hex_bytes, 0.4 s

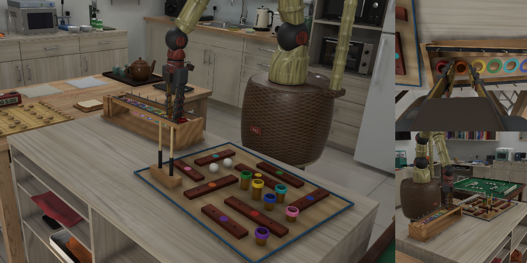R -72 493 1385, -2 100 2, -76 -3 65, 33. Base. Camera 607, 2 38 92, 100 -5 0

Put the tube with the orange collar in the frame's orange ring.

7FD7FD806800800800A33800800800
